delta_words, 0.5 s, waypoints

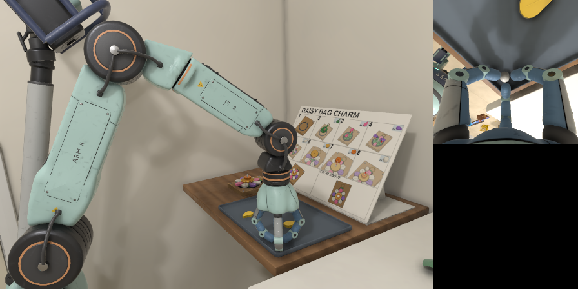R 115 380 616, 0 100 0, 76 -1 -65, 21, tips 0 -19 133, 16 9 132, -16 9 132. Base. Camera 390, -2 22 98, 100 7 0

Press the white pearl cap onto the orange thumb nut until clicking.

R down 3 tipaway 0 close 10t500505500i496498500m504498500 B500500500
